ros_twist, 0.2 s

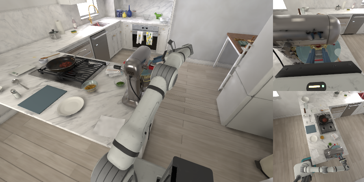R 95 -723 321, 88 -5 -47, -2 -100 8, 23. Base. Head -70 42. Camera -48 71 731, 25 -70 -67, -94 -34 0

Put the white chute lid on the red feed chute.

twist: {linear: {x: 0.053, y: -0.015, z: -0.013}, angular: {x: -0.02, y: -0.09, z: 0.01}}
gripper: {position: 0.000}
cmd_vel: {linear: {x: 0.000, y: 0.000}, angular: {z: 0.00}}
head: {pan: 0.00, tilt: 0.00}
